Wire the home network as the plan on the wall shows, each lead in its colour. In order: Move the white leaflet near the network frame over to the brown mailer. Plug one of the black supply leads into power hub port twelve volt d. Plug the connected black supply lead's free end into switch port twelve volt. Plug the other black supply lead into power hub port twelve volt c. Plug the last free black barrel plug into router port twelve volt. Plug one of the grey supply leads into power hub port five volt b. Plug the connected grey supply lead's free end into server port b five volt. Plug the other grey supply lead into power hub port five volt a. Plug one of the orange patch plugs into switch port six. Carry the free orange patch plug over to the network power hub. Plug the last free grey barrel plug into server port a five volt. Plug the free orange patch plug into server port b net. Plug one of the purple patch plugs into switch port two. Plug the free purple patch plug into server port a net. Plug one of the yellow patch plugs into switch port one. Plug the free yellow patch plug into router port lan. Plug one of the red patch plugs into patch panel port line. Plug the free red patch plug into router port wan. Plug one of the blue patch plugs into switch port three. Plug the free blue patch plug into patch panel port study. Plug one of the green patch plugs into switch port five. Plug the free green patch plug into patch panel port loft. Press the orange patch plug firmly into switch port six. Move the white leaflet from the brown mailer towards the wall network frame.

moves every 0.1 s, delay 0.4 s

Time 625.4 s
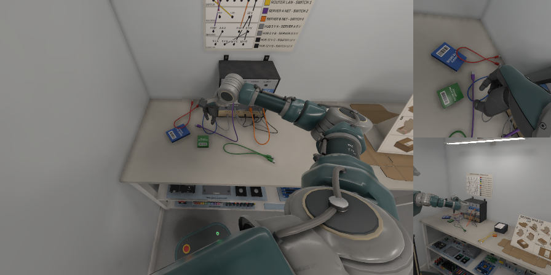C555 R502626363500599484446514583013t515527624i515566626m506543575r490540566l479539560e588576311

R498504505500517510500
R498504504500517510500e504503495
R498505504501517510500
R498505504502517510500
R498505503502517510500
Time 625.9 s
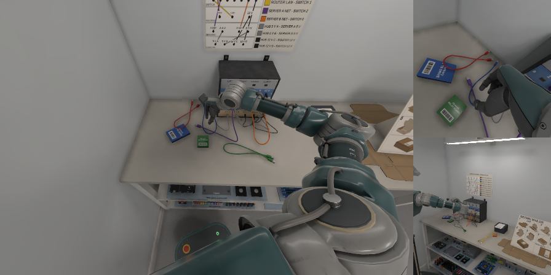C555 R501628367478596485472508596013t515527624i515566626m506543575r490540566l479539560e590579308

R497504503502517510500
R497504503502518510500
R498504502503518510500
R498503500504517510500
R499503499504517509500
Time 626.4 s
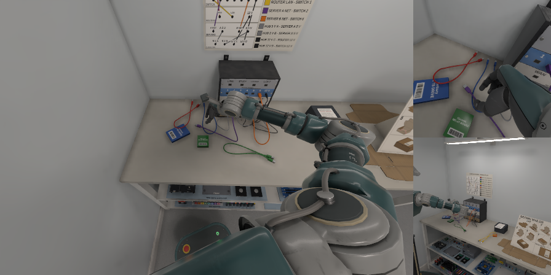C555 R499630370458591497500504600013t515527624i515566626m506543575r490540566l479539560e592582305

R499504499504517509500
R497506501504516508500
R496510503504513507500
R496518505503508504500e491515497
R497525504e493511498
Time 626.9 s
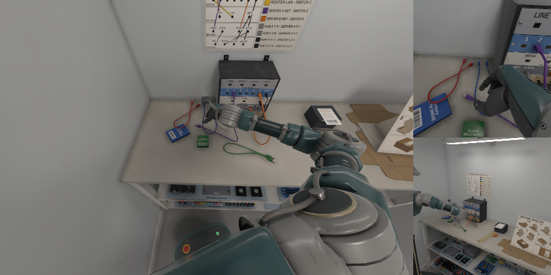C555 R498632372445582516530501595013t515527624i515566626m506543575r490540566l479539560e591589301

R498524502
R499518499
R500510498
hold
hold
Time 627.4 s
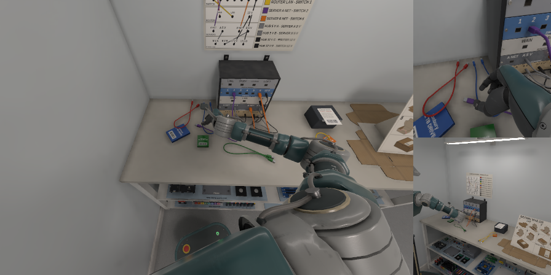C555 R497640374442577529545500589013t515527624i515566626m506543575r490540566l479539560e587598299

hold
R493503502499500498500
R487507505498499496500
R482511508497498494500
R483512508497498493500
R488512505498499495500
